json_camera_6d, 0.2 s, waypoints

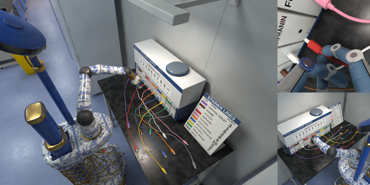R 20 -64 1474, 46 44 77, -75 66 6, 14, tips 0 29 102, 8 1 144, -9 1 144. Base. Camera 1892, -3 -71 -70
{"arm": {"position": [0.020, -0.064, 1.474], "rotation": [0.483, 0.608, -0.630, -0.747, 0.661, 0.065], "gripper": 0.014, "thumb": [0.000, 0.029, 0.102], "index": [0.008, 0.001, 0.144], "middle": [-0.009, 0.001, 0.144]}, "base": [0.000, 0.000, 0.000]}

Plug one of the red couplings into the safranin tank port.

{"arm": {"position": [0.029, -0.063, 1.480], "rotation": [0.463, 0.612, -0.641, -0.753, 0.654, 0.080], "gripper": 0.012, "thumb": [0.000, 0.029, 0.102], "index": [-0.007, -0.001, 0.136], "middle": [0.006, 0.000, 0.136]}, "base": [0.000, 0.000, -0.001]}
